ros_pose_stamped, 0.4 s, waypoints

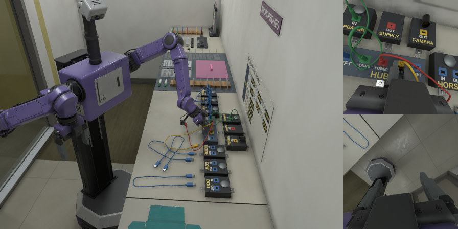R 344 -429 290, 0 0 -100, 0 -100 0, 94. L 595 246 65, 58 31 -76, 47 -88 0, 15. Base. Camera 1071 -912 951, -44 71 -54, 85 53 0
right_pose: {position: {x: 0.3445, y: -0.4289, z: 0.2904}, orientation: {x: 1.000, y: 0.000, z: 0.002, w: 0.000}}
right_gripper: {position: 0.0940}
left_pose: {position: {x: 0.5953, y: 0.2461, z: 0.0647}, orientation: {x: -0.910, y: -0.227, z: -0.337, w: 0.084}}
left_gripper: {position: 0.0148}
base: {forward: 0.0000, left: 0.0000, turn_left: 0.000}

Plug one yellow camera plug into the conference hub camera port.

right_pose: {position: {x: 0.3460, y: -0.4284, z: 0.2902}, orientation: {x: 1.000, y: 0.000, z: 0.001, w: 0.000}}
left_pose: {position: {x: 0.5935, y: 0.2445, z: 0.0442}, orientation: {x: -0.912, y: -0.227, z: -0.332, w: 0.081}}
left_gripper: {position: 0.0001}
